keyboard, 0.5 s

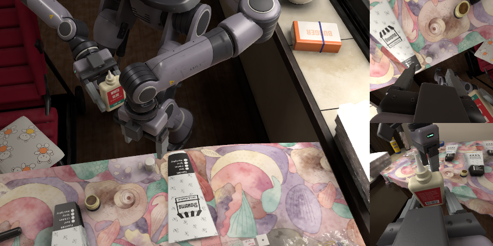R -165 719 593, 53 41 -74, -81 0 -58, 62. L -82 733 472, -1 100 -1, -87 -1 50, 78. Camera 833, 1 81 59, 100 -1 0

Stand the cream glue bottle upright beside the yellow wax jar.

R> x10 L> a20 r93 w30 k1 e47
